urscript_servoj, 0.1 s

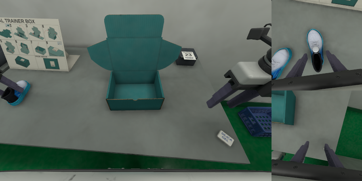R joints 133 73 -117 133 -76 90 58, 334 -290 176, 9 0 -100, 0 -100 0, 60. L joints 83 74 -88 58 -90 75 -1, 481 646 54, 16 6 -98, 25 -97 -1, 74. Torso joints 322. Base. Head 0 52. Camera 145 0 484, 62 0 -78, 0 -100 0
servoj([2.3156, 1.2808, -2.0337, 2.3273, -1.3283, 1.5718, 1.0056]) # right
rq_move(135) # right
servoj([1.4467, 1.2836, -1.5320, 1.0133, -1.5672, 1.3096, -0.0168]) # left
rq_move(108) # left
set_torso([0.322])
set_base([0.000, 0.000, 0.0000])
set_head([0.0013, 0.9007])

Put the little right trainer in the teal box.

servoj([1.4470, 1.2830, -1.5313, 1.0133, -1.5668, 1.3106, -0.0220]) # left
rq_move(114) # left
